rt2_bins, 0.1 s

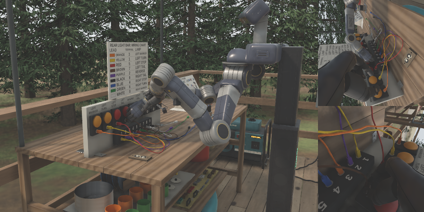R 690 130 134, 79 -16 -59, -1 96 -26, 0, tips 16 36 123, 17 57 124, 7 45 62, -10 43 56, -22 42 51. L 401 441 286, 71 0 -71, 1 100 0, 13, tips 15 -27 124, 15 -67 126, 6 -44 74, -10 -41 66, -21 -39 59. Base. Camera -224 1534 556, 45 -87 -20, -89 -46 0

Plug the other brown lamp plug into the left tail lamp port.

0 129 128 128 128 128 128 255 128 128 128 128 128 128 128 128 128 128 128 128 128 128 128 128 128 128 128 128 128 221 128 128 128 128 128 128 128 128 128 128 128 128 128 128 128 128 128 128
